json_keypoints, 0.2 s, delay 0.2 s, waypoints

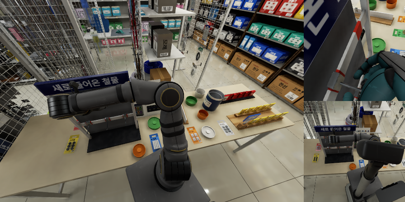R 449 203 368, 78 20 -59, -16 -85 -50, 17, tips 13 17 90, 14 56 91, 5 36 59. Base. Camera 10 122 764, 61 -32 -73, -46 -89 0
{"arm": {"points": [355.1, 178.5, 438.4, 452.0, 218.6, 377.2, 446.2, 187.3, 358.6], "thumb": [13.4, 16.9, 90.3], "index": [14.4, 56.3, 91.0], "middle": [5.1, 36.4, 58.8]}, "base": [0.0, 0.0, 0.000]}

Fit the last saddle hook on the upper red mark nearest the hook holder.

{"arm": {"points": [342.9, 175.0, 449.9, 439.5, 213.6, 387.7, 434.1, 185.0, 370.8], "thumb": [14.4, 21.1, 90.4], "index": [14.1, 57.4, 90.9], "middle": [5.3, 36.6, 60.9]}, "base": [-0.2, 1.0, 0.000]}
